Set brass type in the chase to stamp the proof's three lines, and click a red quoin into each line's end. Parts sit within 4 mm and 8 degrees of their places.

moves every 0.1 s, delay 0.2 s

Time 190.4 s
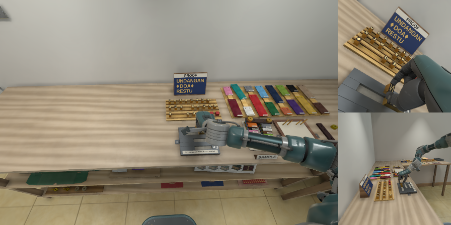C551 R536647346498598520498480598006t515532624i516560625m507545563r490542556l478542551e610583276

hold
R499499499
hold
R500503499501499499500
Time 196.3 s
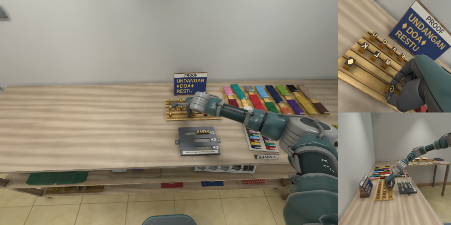C551 R527653373500600501496499600006t515530624i516559626m507544572r490541565l479539558e591585296

R501486493501500500500m500500497l500500498
R502487487502500500500m500500497r500500497l500500498
R504491474505500500500
R506495464507501500500m500500497r500500497l500501498
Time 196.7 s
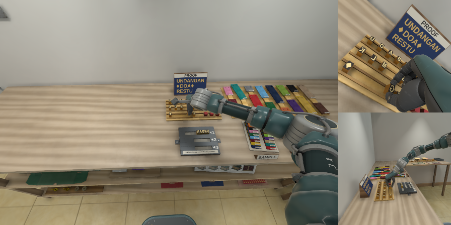C551 R527647372500600502496498600006t515531624i516559626m507544569r490540561l479539555e595582295

R507499457508501500500
R507499457508501501500m500500497r499501498l500501498e522500474
R506501460507501501500
R505503466506500501500
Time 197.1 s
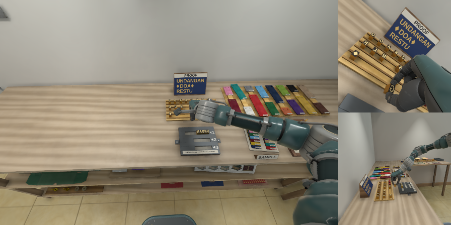C551 R530645358500599512497488599006t515531624i516559626m507544566r491540558l479540553e604583285

R503506474504500500500m500501498r500501499l500501499
R502505484503500500500
R500503492
Rr500501499
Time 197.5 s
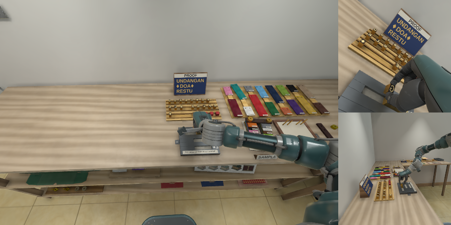C551 R532646346498598519498480598006t515531624i516559626m507544564r490541557l478541552e608584279

R499500499
hold
R499500499
R500504500499500499500
R500508501498500499500
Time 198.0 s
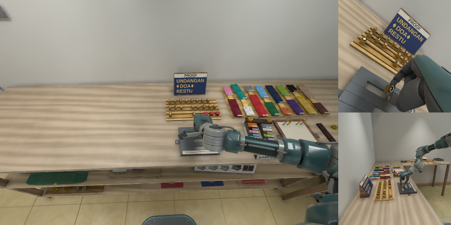C551 R533647344498598521498479598006t515531624i516559626m507545563r490543556l478541551e609585278

R500508500
R499507499
R500505499
R500503499
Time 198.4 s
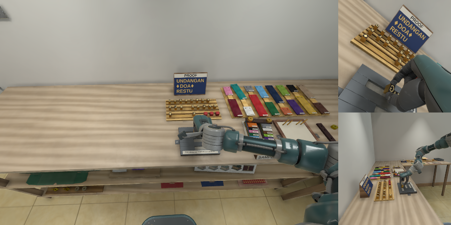C551 R533650345499598519497481598006t515531624i516559626m507545563r490543556l478541551e608586278

R501502498
R500501498499500499500
R500502499496500499500
R500502502492500500500
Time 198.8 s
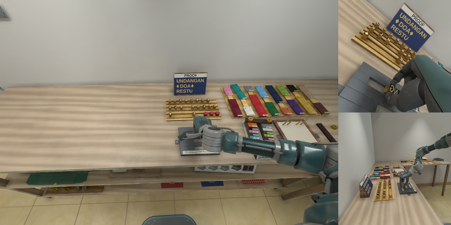C551 R533652345499598519497481598006t515531624i516559626m507545563r490543556l478541551e608586278

R501503504488500499500
R500503504486500499500
R499501503491499500500
hold
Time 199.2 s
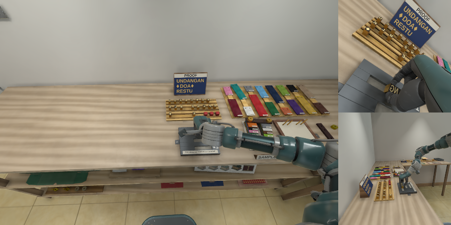C551 R534653345500600508497492600006t515531624i516559626m507545563r490543556l478541551e607585280

hold
hold
R499500499t501509497i501491497
R499501499t500503499i500497499
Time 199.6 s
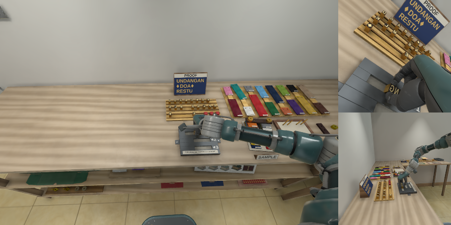C551 R534654346500600500497500600006t515531624i516559626m507545563r490543556l478541551e606584282

Rt500499500i500501500
Rt500499500i500501500
R499497499t500498500i500502500
R499493499t500498500i500502500e501494502
R499488499t500495500i499506500m500500502r500499501l500499501
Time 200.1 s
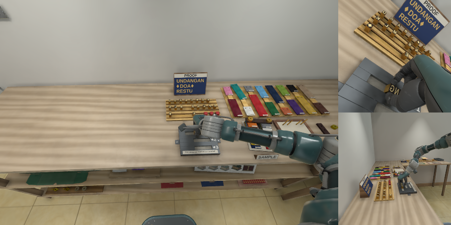C551 R534654346500600500497500600009t515529624i516561626m507545563r490543556l478541551e606584282

R499485500t500497500r500497503l501498503
R497484505t500499500m500499507r500498506l501498505
R495486512t500501500m499499504
R491491525m499499507r500500503
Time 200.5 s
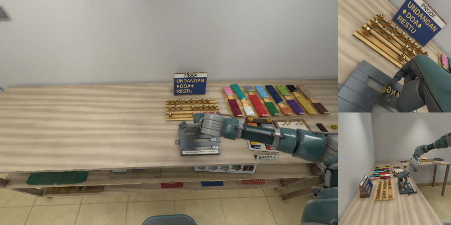C551 R534649346500600500497500600016t515525624i515566626m507545564r490540558l478540553e606581283

R488496535t500501500m499500505r500500502l500500502
R486498542m500500505r500500502
R485499543r500500502l500500502e475500526
R485500543m500500502r500500502l500500502
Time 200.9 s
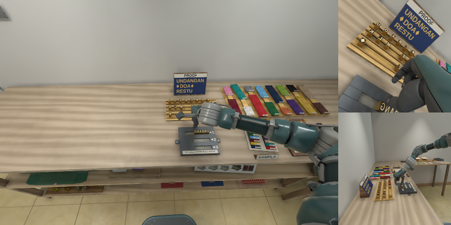C551 R531646356500600500497500600014t515526624i515568626m506543571r490540562l479539556e602582288

R485499544r500500502
R485499544r500500502
R485499543l501500501
R486501539
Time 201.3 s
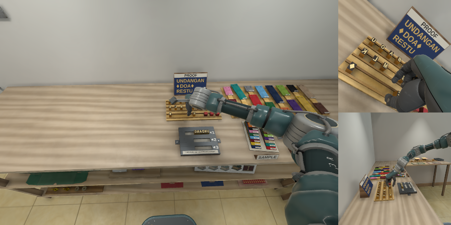C551 R524646377500600500496500600014t515527624i515568626m506543574r490540565l478539559e587582301

R488501534
R492500524e477498513
R495500514
R498501506
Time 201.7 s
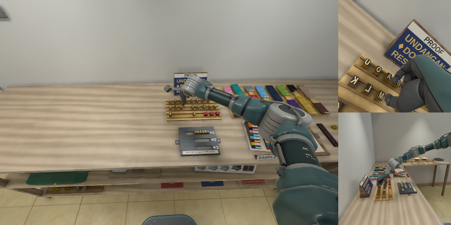C551 R519646392500600500496500600014t515527624i515568626m506543574r490540566l479539560e575582307

hold
hold
hold
R498504503
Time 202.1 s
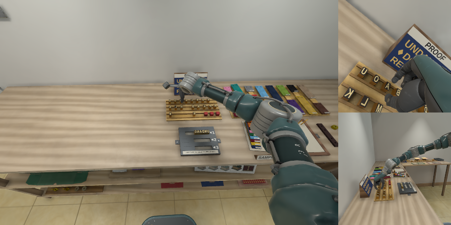C551 R518646395500600500497500600014t515527624i515568626m506543574r490540566l479539560e574582308

R498509507
R498513506
R499513502
R499508499
hold
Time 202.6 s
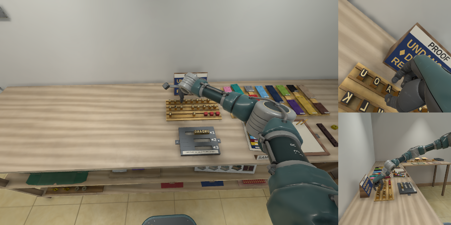C551 R518651398500600500496500600014t515527624i515568626m506543574r490540566l479539560e570584309

R499499499
hold
Rt500502500i500495499
R499500499t500505500i501493499
hold
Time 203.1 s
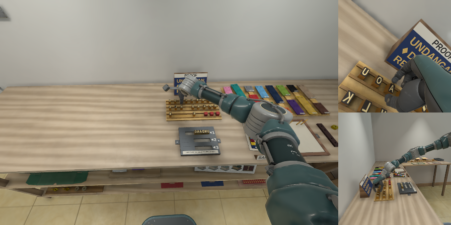C551 R518652398500600500497500600013t515527624i515567626m506543574r490540566l479539560e570585309

R499500498t500504500i501496500
Rt500499500i500499500
Rt500503499i500497499r500500499
Rt501507498i501493498m500500497r500500497l500500498
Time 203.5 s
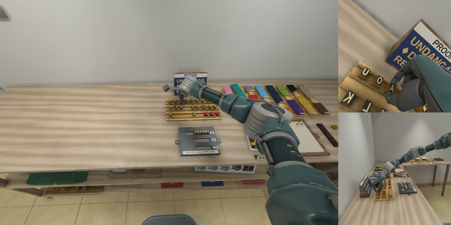C551 R518652398500600500497500600007t515531624i516562625m506543574r490540566l479539560e570585309

R499496499t501511497i501490497l500500497
R499492499m500500497r500500497
R499487499t501511497i501490497m500500497r500500497l501500497
R500485498m500500497r500500497
R501486493m500500497r500500497l501501498
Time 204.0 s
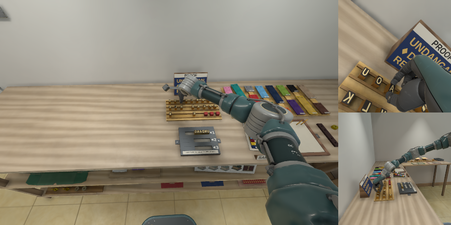C551 R518651398500600500496500600005t515531624i516560625m506543571r490540563l479539557e571584309

R503489485501500500500m500500497r500500497l500500498
R505493471503500500500e527498488
R508496459504500500500m500500497r500501497l500500498e535500481
R509498452505500500500e536503477
